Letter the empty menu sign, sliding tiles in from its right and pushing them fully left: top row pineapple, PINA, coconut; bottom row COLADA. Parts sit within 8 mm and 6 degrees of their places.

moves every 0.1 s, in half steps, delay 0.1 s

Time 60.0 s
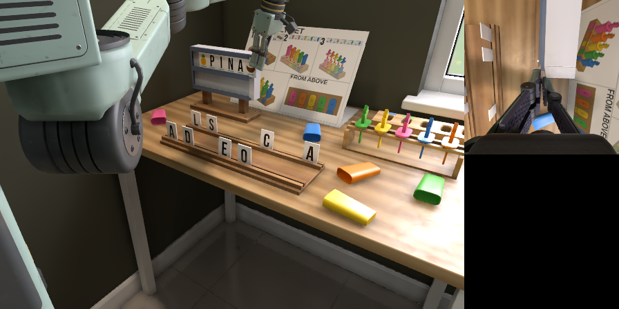C529 R517557497479597515557500582002e465511427

R494500504
hold
hold
R498500500500500500540
hold
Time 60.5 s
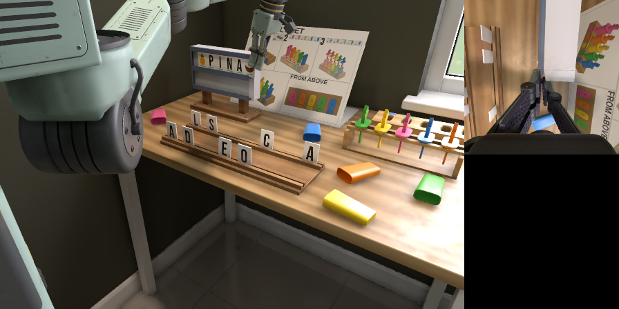C529 R517557498479597515557500582002e465511427

hold
hold
hold
hold
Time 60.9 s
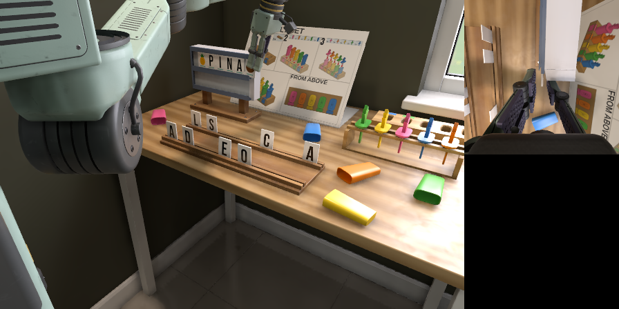C529 R517557497479597515558500582018e465511427

hold
hold
R500502502502500502500
R510508497507500507500
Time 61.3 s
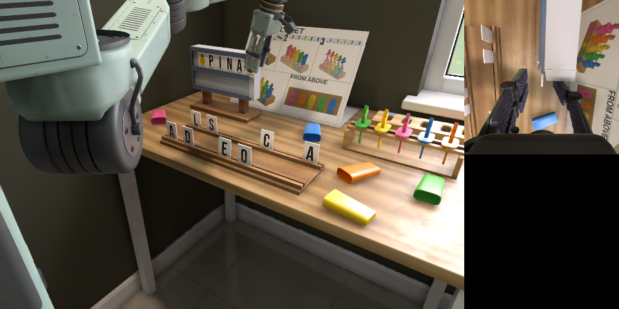C529 R517557497479597514558500582045e465511427

R519516490511500513500
R529520482513502517500
R531520483513504517500
R534518493511504515500
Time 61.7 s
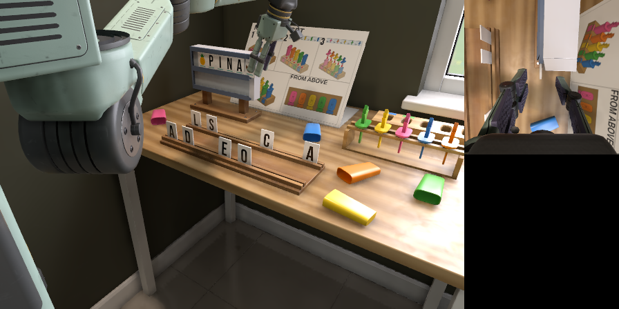C529 R520560496471593521558500581046e467511427

R531516507507502511500
R520510518502500506500
R506504522
hold
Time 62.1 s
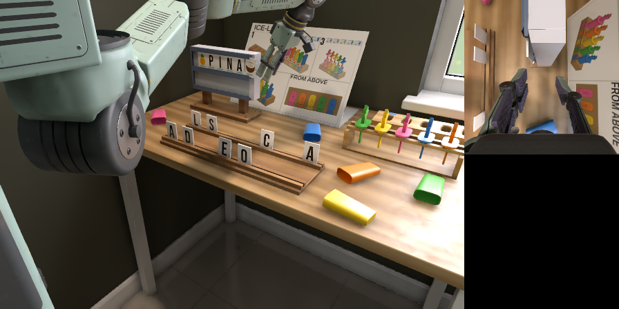C529 R526563496464589527560500580046e476513426

R500500504
R500500502
hold
hold
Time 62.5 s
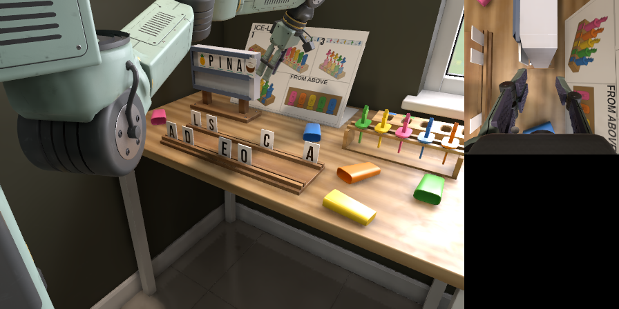C529 R526563499464589527559500581046e478514425

hold
R498498500
R494496502
R492496505
R493496507
R493496507
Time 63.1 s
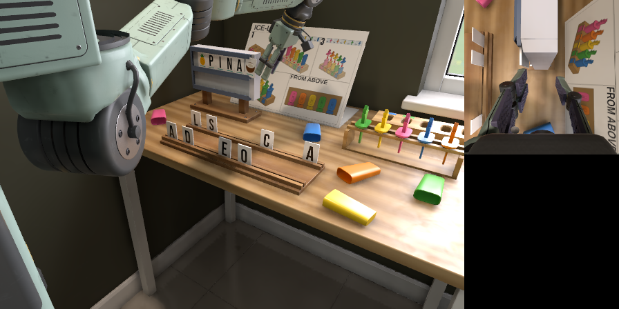C529 R525562499464589527559500581046e477514425

R491498507
R491500507
R491500507
R491500507
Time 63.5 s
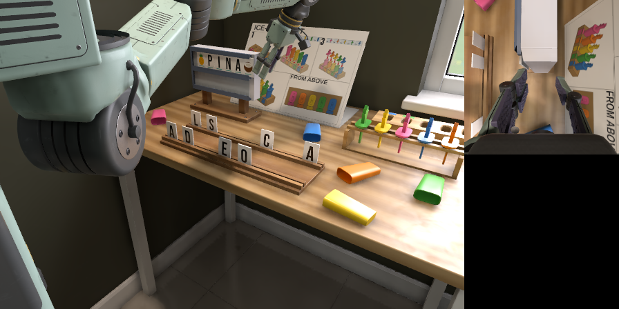C529 R523562500464589527559500580046e477514426

R491500507
R491500507
R489500509
R491500507
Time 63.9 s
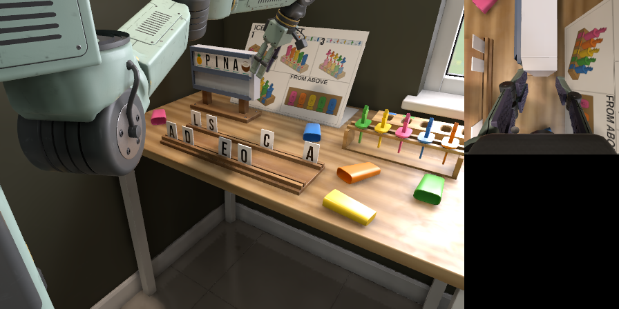C529 R521562502464589527559500580046e476514426

R491500507
R491500507
R491500507
hold
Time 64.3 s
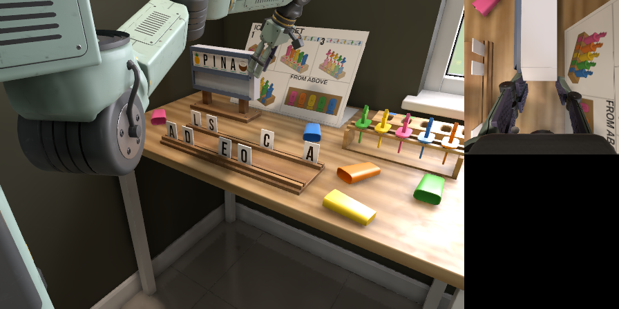C529 R519562503464589527559500580046e475514426

R494500504502500502500
hold
hold
R500500500500500500500
